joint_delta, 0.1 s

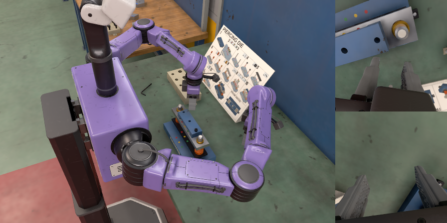R joints 84 36 97 91 -57 -115 -34, 541 -139 153, 0 0 -100, -81 -59 0, 72. L joints 89 41 94 120 -51 -114 -90, 399 91 177, 0 0 -100, 46 89 0, 37. Torso joints 811. Base. Camera -37 -735 1077, 26 65 -71, 93 -37 -1

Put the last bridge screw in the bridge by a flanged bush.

R501499500500500499501500 L505636456508454553708500 B500500500
